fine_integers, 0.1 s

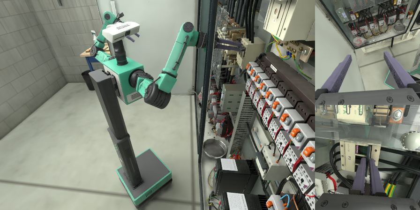R 375 -527 681, 69 -69 -22, 16 -16 97, 8. L 283 214 634, 49 -58 -65, -82 -56 -12, 80. Camera -304 -905 924, 43 68 -59, 80 -59 -10
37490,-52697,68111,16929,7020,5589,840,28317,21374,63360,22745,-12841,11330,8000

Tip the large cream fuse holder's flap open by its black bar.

36650,-51805,67543,16546,6883,5670,0,28209,21484,63362,22727,-12836,11367,8000
